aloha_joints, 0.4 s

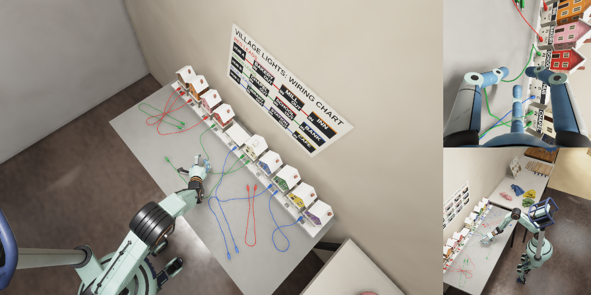R joints -9 41 111 -44 -41 61, 589 222 93, 62 58 -53, 75 -27 60, 34, tips 0 -25 147, 22 12 147, -22 13 147. Torso joints 285. Base. Camera 388 -84 1247, 27 23 -93, 74 -67 5
[-0.164, 0.710, 1.943, -0.772, -0.720, 1.070, 0.24, 0.000, -0.025, 0.147, 0.022, 0.012, 0.147, -0.022, 0.013, 0.147, 0.285, 0.000, 0.000, 0.000]

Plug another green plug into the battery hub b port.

[-0.162, 0.721, 1.922, -1.197, -0.778, 1.303, 0.24, 0.000, -0.025, 0.147, 0.022, 0.012, 0.147, -0.022, 0.012, 0.147, 0.285, 0.000, 0.000, 0.000]
